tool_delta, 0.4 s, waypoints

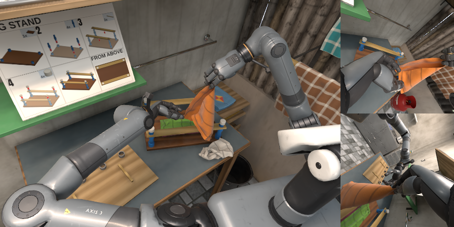R 186 495 648, -34 90 27, -78 -11 -61, 0, tips 14 47 123, 24 53 125, 6 54 127, -13 48 121. L 73 608 601, 95 32 2, 13 -34 -93, 26, tips 16 -25 124, 25 -68 125, 6 -68 125, -15 -69 121. Base. Camera 1730, 5 71 70, 100 -7 0

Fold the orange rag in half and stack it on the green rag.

R500500500500500500500t507530485i499480491m500486492r500501500 L500500500500500500501t500500501i500500500m500501500r500500500 B500500500
